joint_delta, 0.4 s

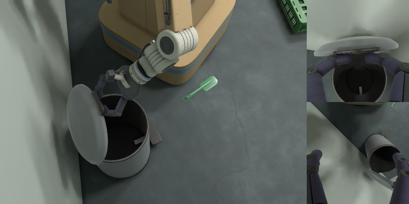R joints 163 -11 -104 73 -84 54 81, 409 -16 688, 0 0 -100, 0 100 0, 126, tips 0 -74 146, 0 74 147. L joints 148 -19 144 100 61 -23 -109, 640 188 565, 65 -43 -63, -55 -84 1, 21, tips 0 20 130, 0 -18 130. Torso joints 40. Camera 835 512 1418, -31 -22 -92, -58 82 0

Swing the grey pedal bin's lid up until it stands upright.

R501500500500500501500500 L462506520307435533635499t500500500i500500500
